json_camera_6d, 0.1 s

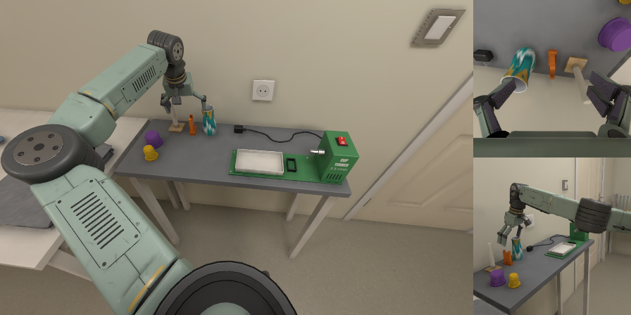R -190 -188 712, -2 40 91, -100 4 -4, 120. Base. Head -8 46. Camera 523, 0 -69 -72
{"arm": {"position": [-0.190, -0.188, 0.712], "rotation": [0.054, 0.914, -0.403, -0.998, 0.041, -0.042], "gripper": 0.120}, "base": [0.000, 0.000, 0.000], "head": [-0.138, 0.805]}

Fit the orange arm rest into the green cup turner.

{"arm": {"position": [-0.190, -0.188, 0.712], "rotation": [0.055, 0.914, -0.403, -0.998, 0.041, -0.042], "gripper": 0.080}, "base": [0.000, 0.000, 0.000], "head": [-0.138, 0.805]}
